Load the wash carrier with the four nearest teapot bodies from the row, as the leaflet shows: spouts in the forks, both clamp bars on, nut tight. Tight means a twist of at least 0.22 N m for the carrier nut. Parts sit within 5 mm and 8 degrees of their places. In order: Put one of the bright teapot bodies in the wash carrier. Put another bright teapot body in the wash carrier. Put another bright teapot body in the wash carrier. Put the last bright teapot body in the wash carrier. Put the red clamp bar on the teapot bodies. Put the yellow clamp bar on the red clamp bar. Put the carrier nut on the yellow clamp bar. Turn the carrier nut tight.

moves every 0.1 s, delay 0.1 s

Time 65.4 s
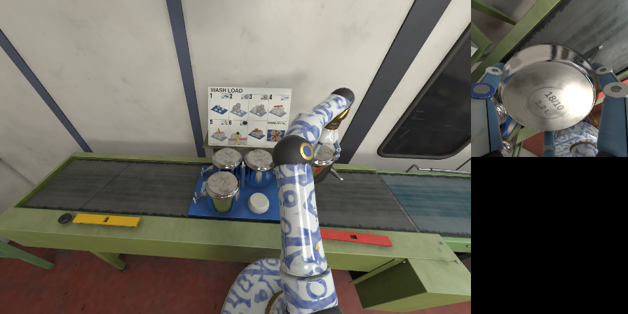C542 R586622388499600500531501405139t500421646i567537647m433537647e532566328

R464495466499495500500
R458496466499495500500e460479467
R455497469499495500500
R453498473499495500500
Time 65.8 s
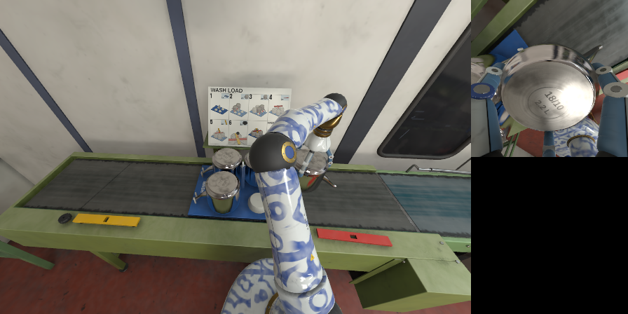C542 R572621375499600501537501407139t500421646i567537647m433537647e516556316

R452498476499495500500
R450500480499495500500
R448502484499495500500
R448505489499495500500e474501474
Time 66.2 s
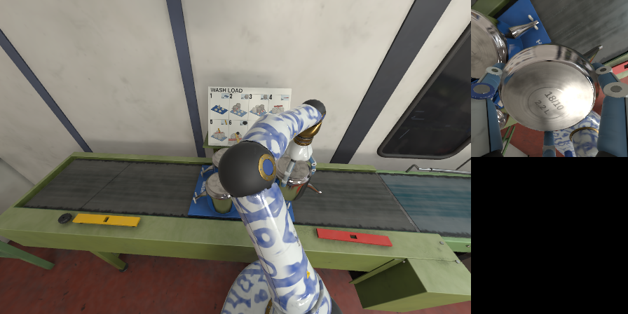C542 R551621365500600501544501410139t500420646i567537647m433537647e502549300

R450508493499495500500
R458512496499496500500
R469514497499496501500
R483513499
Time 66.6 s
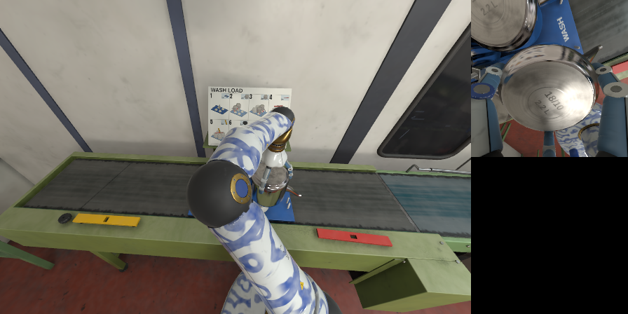C542 R530625361500600500550500414139t500420646i567537647m433537647e492550290

R492509500500498500500
R498504500
hold
hold
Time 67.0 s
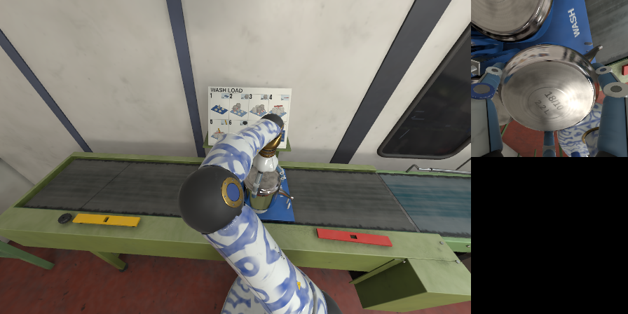C542 R525630361500600500553500415139t500420646i567537647m433537647e490552289

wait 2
Rt499532505i458473502m544469501
R499499500
hold
Rt499533505
hold
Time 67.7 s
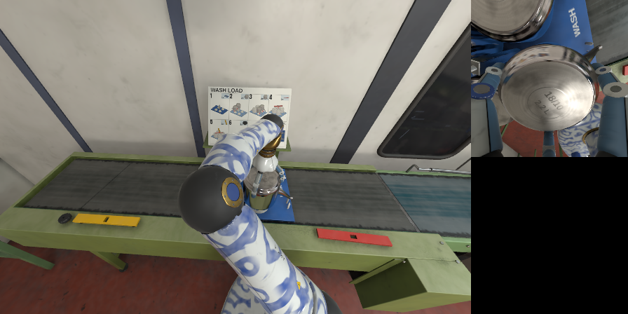C542 R525630361500600500553500415139t500420646i567537647m432537647e490552289

hold
R502501500500501500500
R503504500499501501500
R502509500
R501512500500501500500
